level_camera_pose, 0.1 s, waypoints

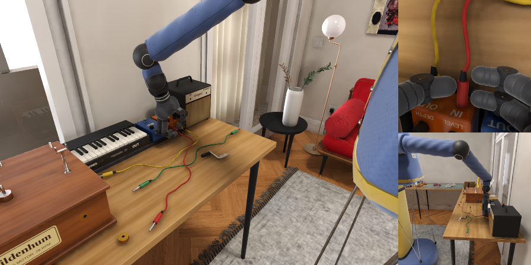R -97 535 995, 24 94 24, -66 34 -68, 16, tips 0 -21 158, 15 17 160, -15 18 160. Base. Camera 1355, 0 48 88, 100 0 0
R476634499524594524434534432016t500500500i500500500m500500500 B500500500

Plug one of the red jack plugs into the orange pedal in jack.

R477629497524594524434534433027t500496501i500506500m500507501
